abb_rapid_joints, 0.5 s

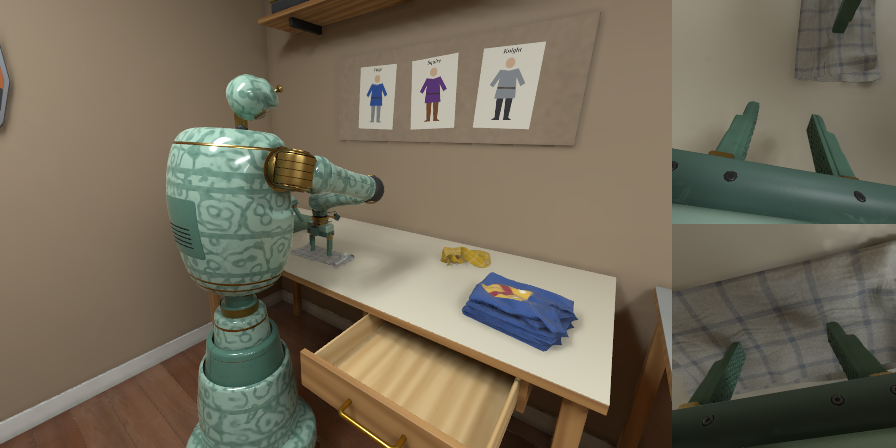R joints 82 11 -105 95 99 -88 113, 399 -1 824, 0 0 -100, 2 -100 0, 83. L joints 27 39 -15 100 112 -104 -41, 466 224 894, 10 -65 -76, -98 6 -18, 50. Torso joints 331. Base. Camera -505 -886 1320, 72 63 -29, 66 -75 -1
T_ROB_R: MoveAbsJ [81.9,10.9,-105.3,94.8,98.6,-88.0,113.3], vmax, fine, tool0;
T_ROB_R: g_MoveTo 83.2;
T_ROB_L: MoveAbsJ [26.6,38.8,-15.0,100.5,111.8,-104.5,-40.8], vmax, fine, tool0;
T_ROB_L: g_MoveTo 49.9;
Set_torso [331.1];
Set_base [0.0,0.0,0.0];

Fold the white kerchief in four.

T_ROB_R: MoveAbsJ [80.8,10.7,-105.6,93.8,97.5,-87.3,112.6], vmax, fine, tool0;
Set_base [-0.1,0.0,0.0];
